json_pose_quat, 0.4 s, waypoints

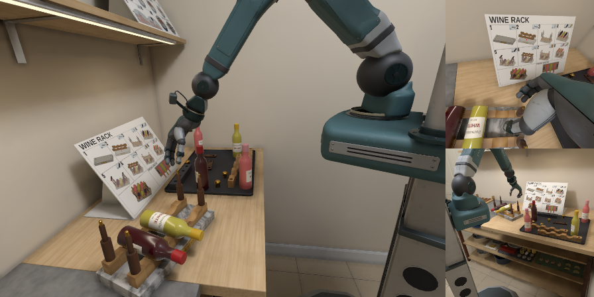R 504 344 212, -21 47 -86, 92 -19 -33, 54, tips 15 12 124, 21 81 125, 4 82 126. Base. Camera -11 713 462, 62 -71 -34, -77 -64 -4
{"arm": {"position": [0.504, 0.344, 0.212], "rotation": [0.260, -0.769, -0.581, -0.059], "gripper": 0.054, "thumb": [0.015, 0.012, 0.124], "index": [0.021, 0.081, 0.125], "middle": [0.004, 0.082, 0.126]}, "base": [0.000, 0.000, 0.000]}

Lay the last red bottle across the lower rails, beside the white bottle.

{"arm": {"position": [0.520, 0.305, 0.220], "rotation": [0.137, -0.660, -0.735, -0.073], "index": [0.021, 0.080, 0.125]}}
